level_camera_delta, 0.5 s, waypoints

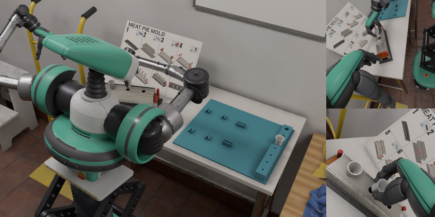R -149 990 1419, 1 100 1, -1 -1 100, 19, tips 15 26 125, 24 58 125, 6 62 126, -10 42 58, -22 41 52. L -482 876 1435, 1 97 -24, -100 0 -5, 96, tips 15 12 123, 21 -106 124, 4 -106 125, -13 -107 122, -28 -104 102. Base. Camera 1105, 1 63 78, 100 -2 0

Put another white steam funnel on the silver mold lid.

R499509499501500498486t500509498i499497499m500493497r500500500l501499501 L500500500500499500500 B500500500
